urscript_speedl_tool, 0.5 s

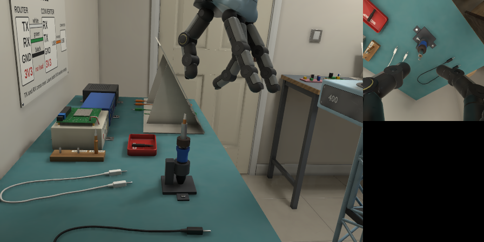R 53 92 583, -19 98 -6, 74 10 -67, 44, tips 0 -35 176, 30 124 157, 0 33 178, -30 122 160. Camera 1186, 2 31 95, 100 -6 0

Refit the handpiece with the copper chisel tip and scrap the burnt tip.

speedl(in_tool([0.012, 0.008, -0.027, 0.05, -0.08, 0.00]), a=5)
rq_move(180)
set_thumb([0.000, 0.000, 0.000])
set_index([0.000, 0.000, 0.000])
set_middle([0.000, 0.000, 0.000])
set_ring([0.000, 0.000, 0.000])
